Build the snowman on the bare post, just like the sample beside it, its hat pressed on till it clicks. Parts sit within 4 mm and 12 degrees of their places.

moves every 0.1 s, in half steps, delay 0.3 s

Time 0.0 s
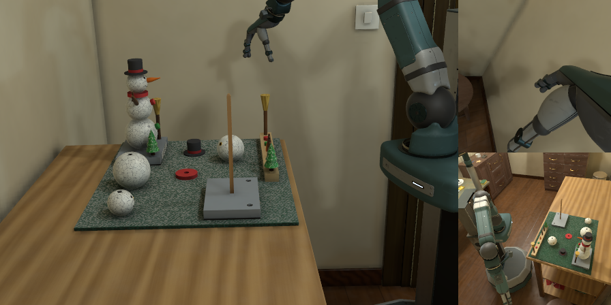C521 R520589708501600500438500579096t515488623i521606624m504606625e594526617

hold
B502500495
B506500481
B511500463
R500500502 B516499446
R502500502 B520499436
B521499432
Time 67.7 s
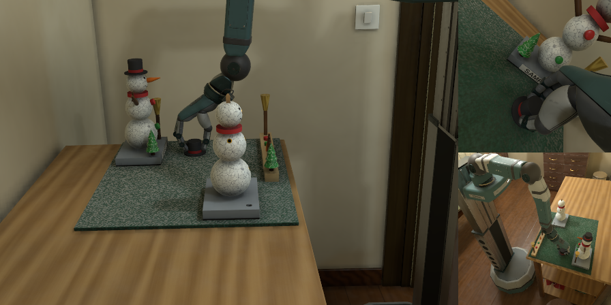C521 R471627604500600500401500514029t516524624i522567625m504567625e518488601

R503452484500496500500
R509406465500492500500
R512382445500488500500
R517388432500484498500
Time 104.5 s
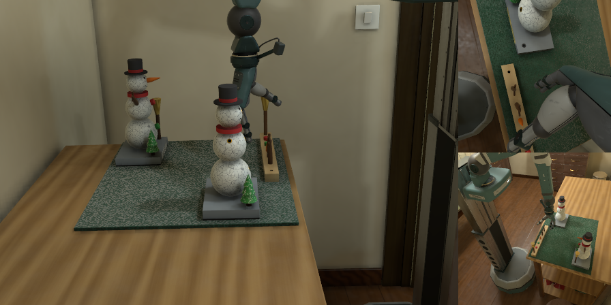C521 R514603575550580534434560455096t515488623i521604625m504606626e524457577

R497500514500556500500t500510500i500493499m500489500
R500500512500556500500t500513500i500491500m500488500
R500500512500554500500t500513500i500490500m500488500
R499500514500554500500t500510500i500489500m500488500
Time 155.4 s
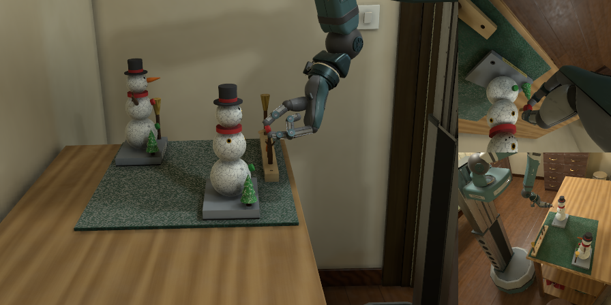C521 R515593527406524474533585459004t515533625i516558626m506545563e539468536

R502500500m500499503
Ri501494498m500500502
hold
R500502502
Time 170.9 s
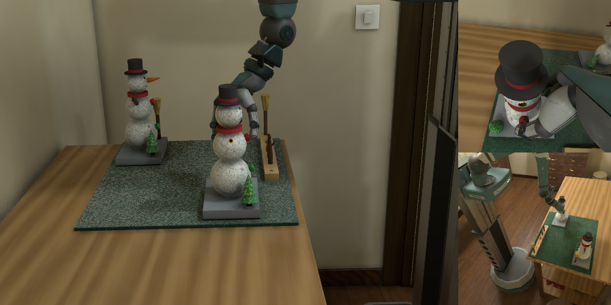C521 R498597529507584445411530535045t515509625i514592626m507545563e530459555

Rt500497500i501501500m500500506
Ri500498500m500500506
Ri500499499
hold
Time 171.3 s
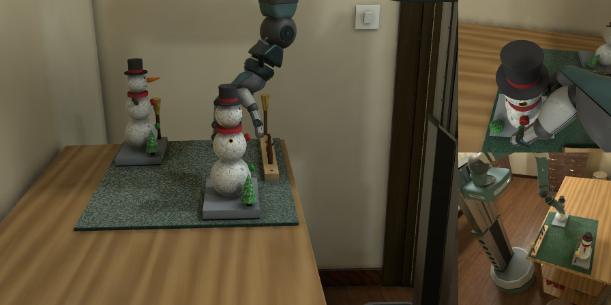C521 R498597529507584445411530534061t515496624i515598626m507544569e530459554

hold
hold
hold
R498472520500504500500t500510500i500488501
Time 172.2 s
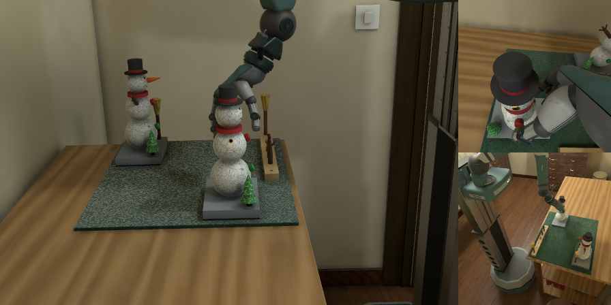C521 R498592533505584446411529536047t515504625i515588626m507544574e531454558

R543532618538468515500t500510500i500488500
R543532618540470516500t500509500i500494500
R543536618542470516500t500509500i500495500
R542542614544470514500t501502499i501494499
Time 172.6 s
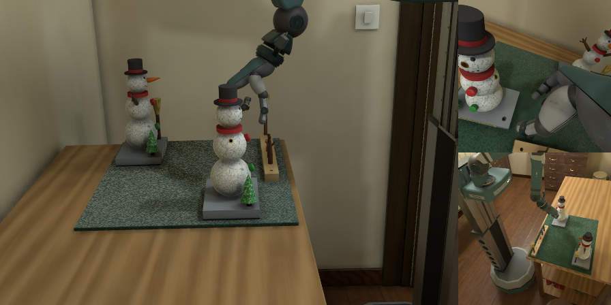C521 R505596555505594466403513522031t515514625i515575626m507544574e526456569

R540554589546464506500t501513496i502482495m500500498
R536562558541460499500t500503499i500496499m499500501
R521544528527472499500t501514497i502490497m500500499
Rt500498502i499509503m500500502
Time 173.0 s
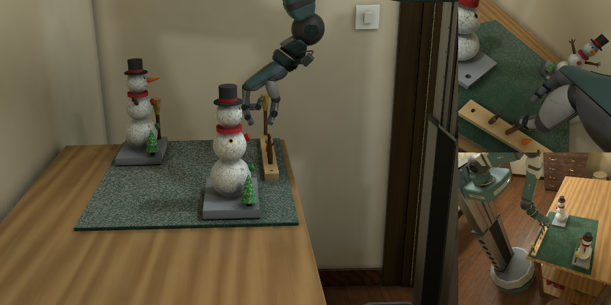C521 R514604579498600494400499502016t515524624i515567625m507544574e520466584

Rt500502500i500499500m500500499
Rt499494502i498509502m500500501
R502500502
Ri499506501
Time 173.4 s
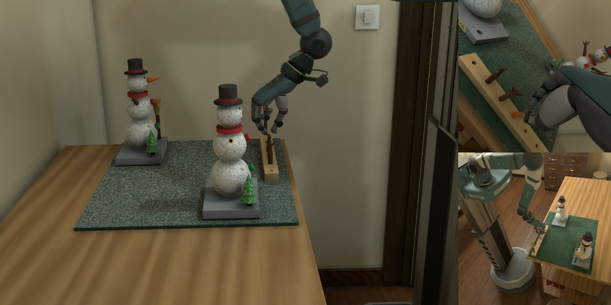C521 R518612588497599514402500483002t516534622i517557623m507544573e518476590

R500500500
hold
hold
R500528502
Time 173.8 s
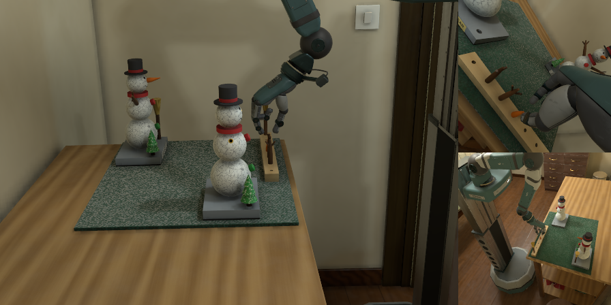C521 R519612588497599514401500483012t515528624i515565625m507544574e518476590

R499556506500502500500
R499560508
R499542506
R500522502
hold
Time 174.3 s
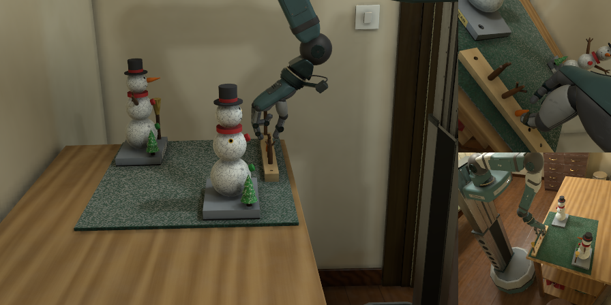C521 R518618588498599514401500484012t515528624i515566625m507544574e518482590

R500500500
hold
Rt500505500i500496500
hold
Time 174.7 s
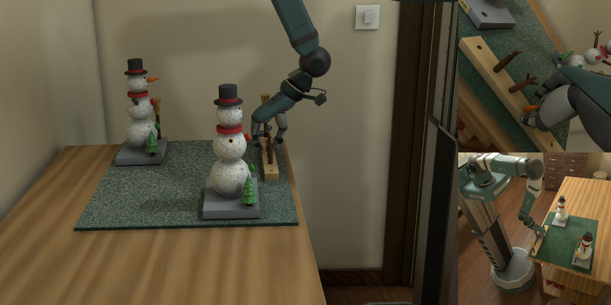C521 R518623589498599514401500484012t515528624i515566625m507544574e517488591

Rt500505500i500496500
Rt500504500i500495500
Rt500504500i501496500
Rt500504500i501495500
Rt500499500i500498500
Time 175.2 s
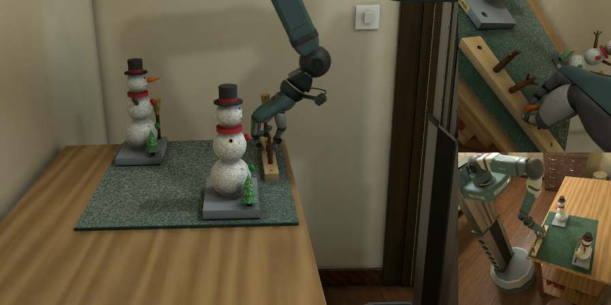C521 R518623589498599514401500484005t515533624i515562625m507544574e517488591

Rt500503499i500496499m500500499
Rt501508497i501493497m500500497
hold
Rt501509498i501493498m500500497
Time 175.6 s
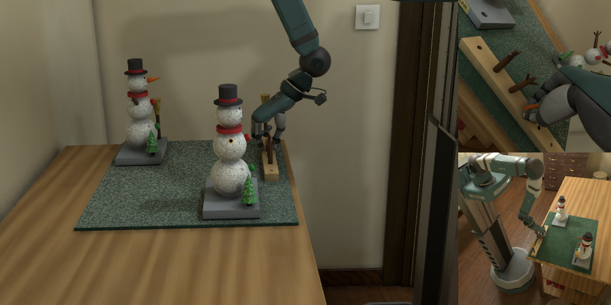C521 R518623589498599514401500484003t515534625i516559626m507544574e517488591

Rm500500497
Rm500500497
Rm500500497
hold
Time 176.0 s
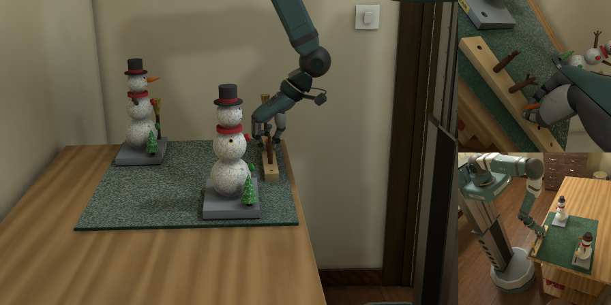C521 R518623589498599514401500484000t515536624i516558625m507544571e517488591

R500498500m500500497
R500492500
R500484500
R500484500m500500497
R500486502
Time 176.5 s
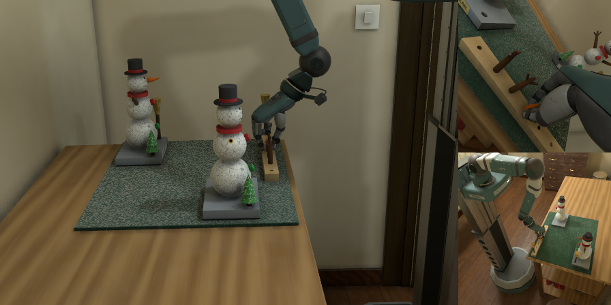C521 R518623589498599514401500484000t515536624i516558626m507544567e517487591

R500480502
R502468500502496500500
R513450494513480506500
R525434488526462513500
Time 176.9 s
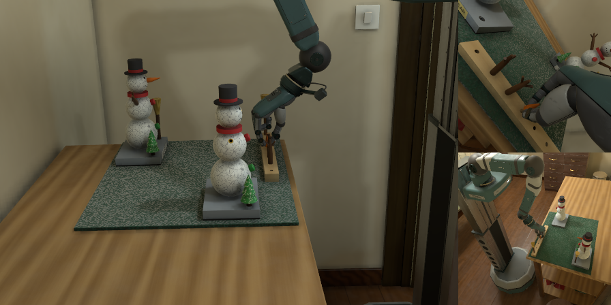C521 R518620589498599514401500484000t515536624i516558626m507544564e517485591

R528434479534450516500
R526442470535448519500
R520454459533446518500
R517464450531444518500
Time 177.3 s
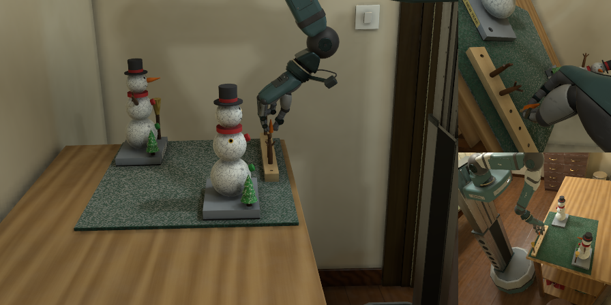C521 R521609588489596524406497467000t515536624i516558626m507544563e518477589

R515470442531444518500
R513472439531444518500
R511474439531444520500
R511474439531444522500
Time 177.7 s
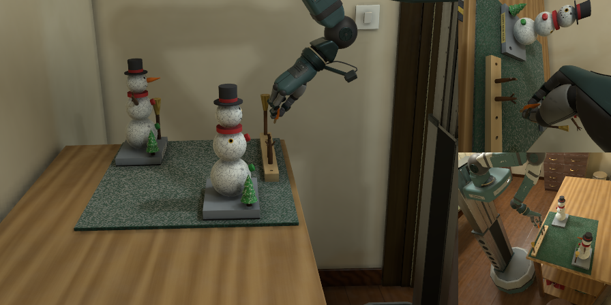C521 R524599580465586537426498433000t515536624i516558626m507544563e519475578

R510476437530446524500
R506478434528448525500
R502482433529448528500
R497482430529448530500
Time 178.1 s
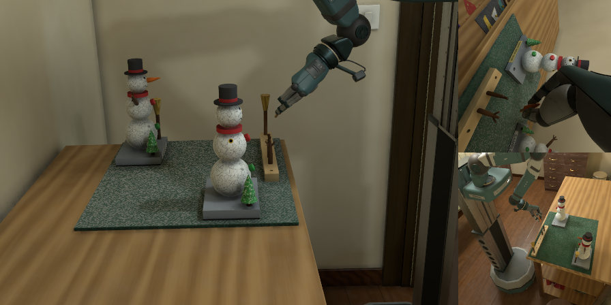C521 R525593568438571535457507410000t515536624i516558626m507544563e522476563

R493484428531450532500
R490484425531452532500
R490484425530454534500
R488484423530456536500
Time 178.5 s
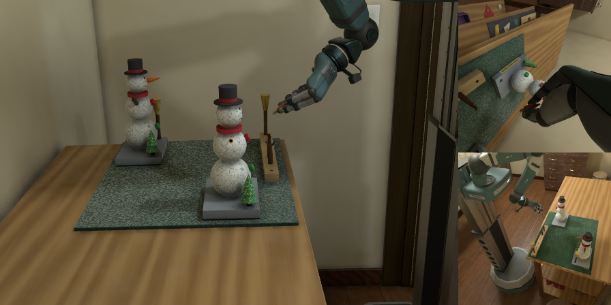C521 R525588553416550521489522403000t515536624i516558626m507544563e528477549

R484482422531456540500
R476480422531462540500
R460484440525476529500
R450492462515490517500
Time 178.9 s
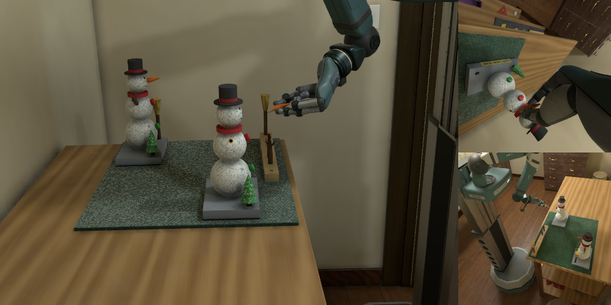C521 R522584537403524499512543410000t515536624i516558626m507544563e535477538

R464498483507498507500
R485498495
hold
R502500500500500500500
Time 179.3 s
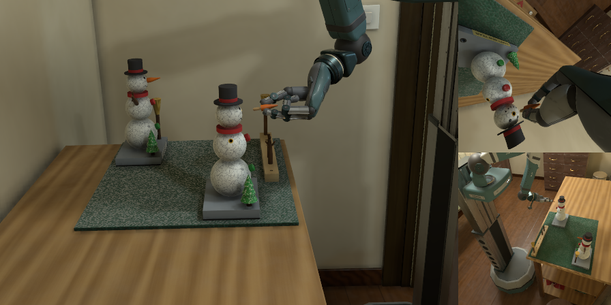C521 R513581526401507487515558420000t515536624i516558626m507544563e538473535

R500502500502500500500
R493502503514496499500
R487500504529492497500
R485498503531492496500
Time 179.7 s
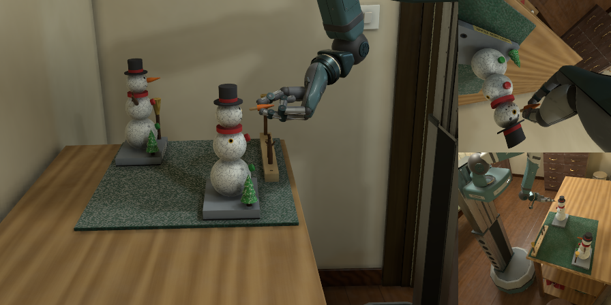C521 R513581525401507487515559420000t515536624i516558626m507544563e538473535

R485500503523494494500
R486502501513498496500
R486502499
hold
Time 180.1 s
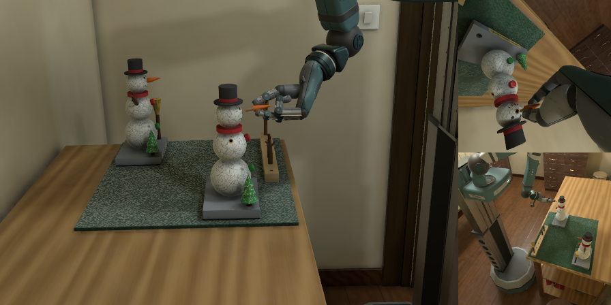C521 R510581526402511483519571433000t515536624i516558626m507544563e539467537

hold
hold
R494500501502500498500
R488502500504500499500
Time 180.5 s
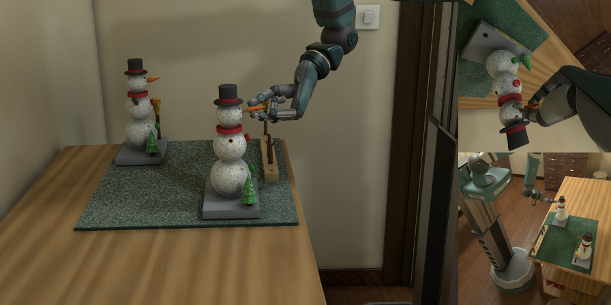C521 R508582526402512484520574435000t515536624i516558626m507544563e538464538

R486502499500502500500
R488502498492506499500
R491502496484510499500
R492502497480512498500
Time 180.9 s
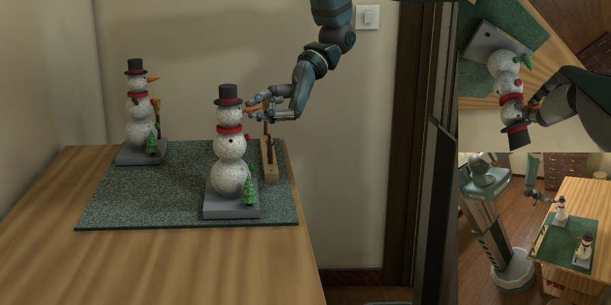C521 R507582526402513484521575437000t515536624i516558626m507544563e538464539

R496500497484508499500
hold
hold
hold
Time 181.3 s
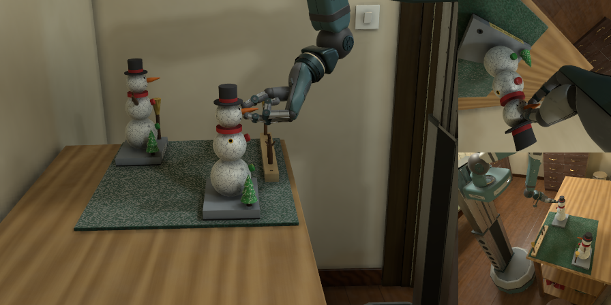C521 R505582525401513489517567428000t515536624i516558626m507544563e537466539

hold
hold
hold
hold
hold
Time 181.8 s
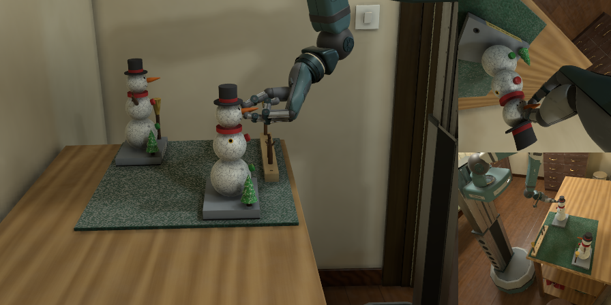C521 R505582525401513489516566426000t515536624i516558626m507544563e537467538

hold
Rt501505498i501494498m500501499
Rt500501500i500498500m500501500
Rt500499500i500501500m500499500
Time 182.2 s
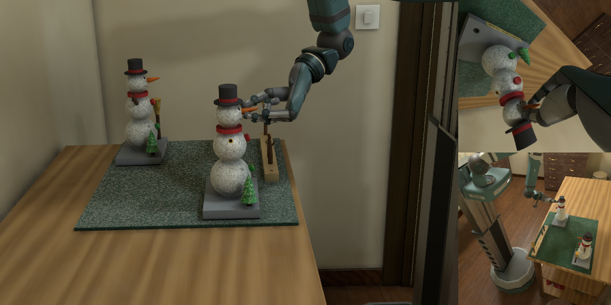C521 R505582525401513489516566426000t515536624i516558626m507544563e537467538

Rt500497500i500504500m500499501
Rt500495500i499505500
Rt500494500i499506500m500500502
Rt500496500i500503500m500499507
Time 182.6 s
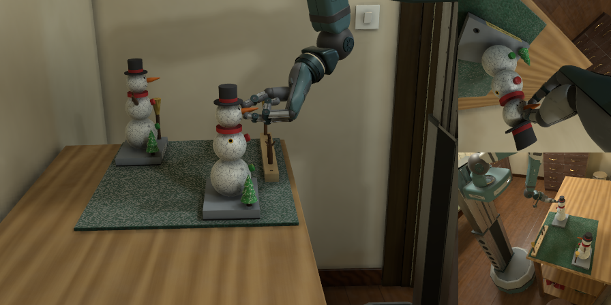C521 R505582525401513489516566426002t515535625i516559626m507545563e537467538

Rm500500505
Rm499500503
Rt499498500m499500502
hold
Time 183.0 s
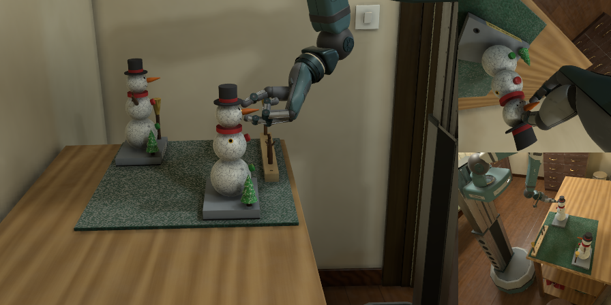C521 R505582525401513489517566426009t516530624i515565626m507544566e537467538

Rm500500502
Rt499498500m500500502
Rt499497500m500500502
R500500502m500500502
Rm500500502
hold
R518496501500498500500
R546492504500494500500t498498501m500501501
R562498518491500492500t499500501
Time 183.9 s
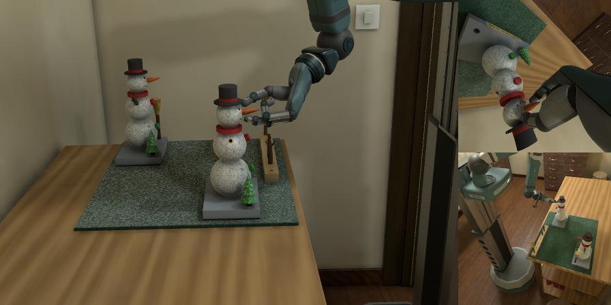C521 R505582525401513489516566426010t516529624i516565626m506543573e537467539

R561508536479514482500t500501500
R543514551468528474500t501502500
R526514558463536471500
R513510561463542469500
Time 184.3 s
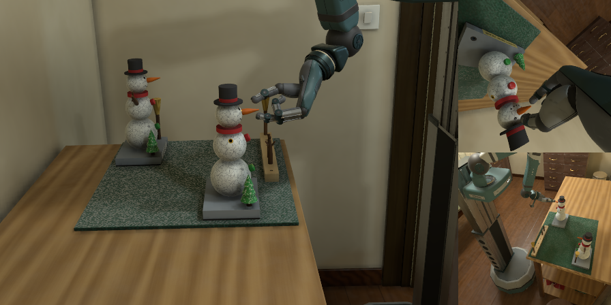C521 R512581526402514487519564425012t514527625i516565626m506543574e539467536

R503504562463544471500
R495498562465546471500
R490496563464546473500
R490496563464548475500
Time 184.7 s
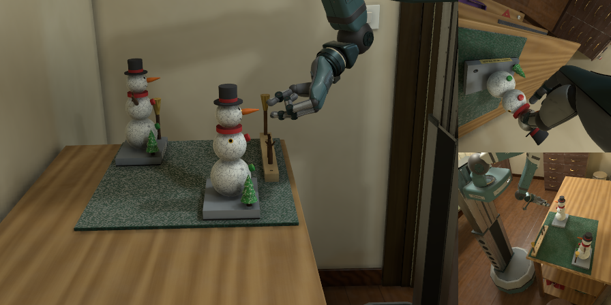C521 R519585538406533505510541409011t515529625i516565626m506544574e535471539

R490498563464548477500
R490498563465548479500
R490498563465550481500
R490498563462550483500
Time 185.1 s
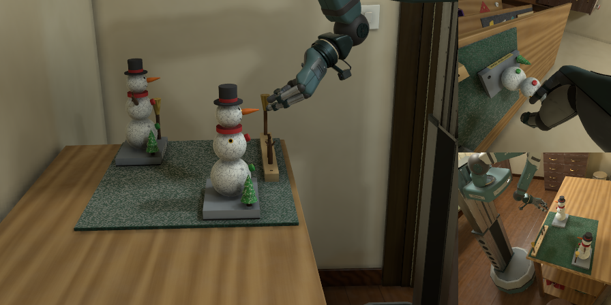C521 R518585551419554523484517403011t515529625i516565626m506544574e530468549

R493498562462550485500
R492500564464550485500
R494500566464552487500
R499502569463552489500
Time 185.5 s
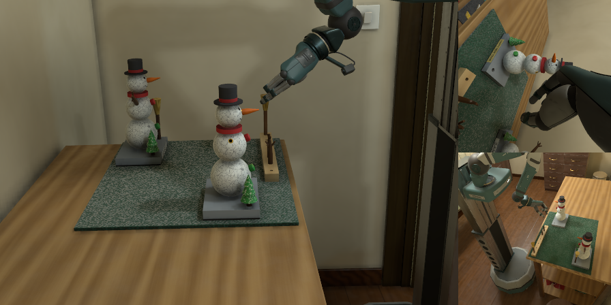C521 R517585564438572532452497412011t515529625i516565626m506544574e525466562

R505504570465552491500
R511506571465552493500
R513506572464554495500
R515508574466554498500
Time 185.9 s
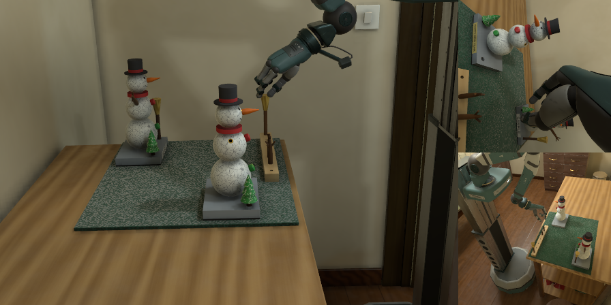C521 R517586577457585530423483438011t515529625i516565626m506544574e522464576

R515508574466554498500
R517508572467554500500
R517508572467554502500
R517508572467556504500
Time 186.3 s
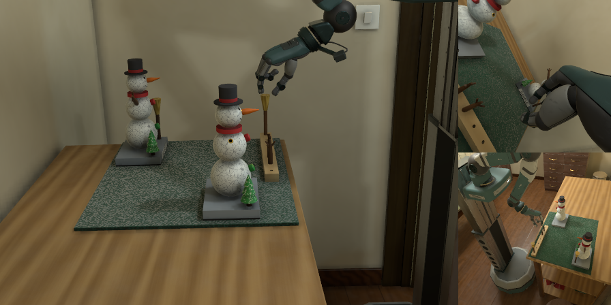C521 R520588591470593521406475477011t515529625i516565626m506544574e520466592

R517508572468556506500
R519510573468554506500
R519510573470554509500
R521510573470556511500
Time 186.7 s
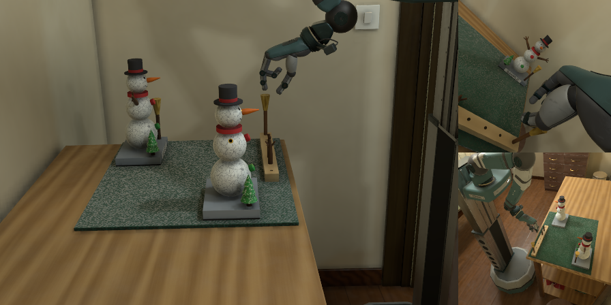C521 R523590605475597508406474520011t515529625i516565626m506544574e522469608

R521510573469556513500
R517518564469554515500
R513530551466550516500
R499558526462546519500
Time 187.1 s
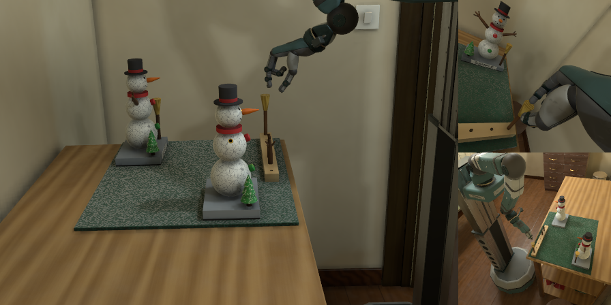C521 R526592618470595496423478560011t515529625i516565626m506544574e527471625

R484586497457540523500
R483578483466526520500
R492540488484512509500
hold
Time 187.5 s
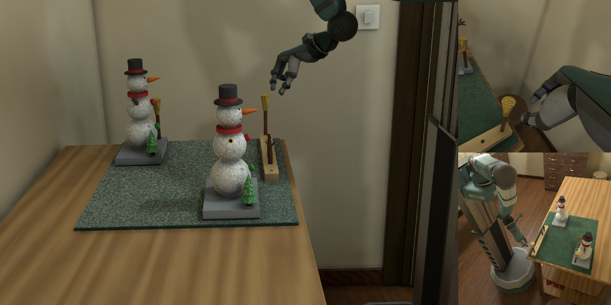C521 R528598628456589486452490587011t515529625i516565626m506544574e532478635

hold
hold
hold
R487524494500496500500
